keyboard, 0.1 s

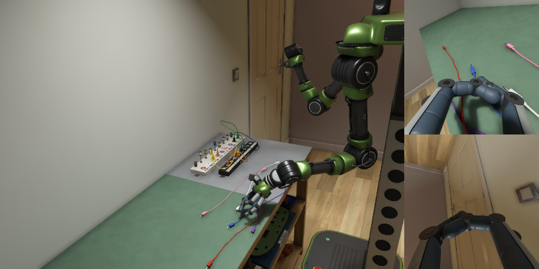R 530 411 2024, -16 53 83, -99 -9 -13, 0, tips 0 -17 145, 12 -21 97, -12 20 147. L 113 772 1040, -73 50 -47, -34 34 88, 0, tips 0 18 146, 12 21 97, -12 -20 146. Base. Camera 1624, -3 39 92, 100 7 0

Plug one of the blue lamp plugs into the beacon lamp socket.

L> a14 f5 s8
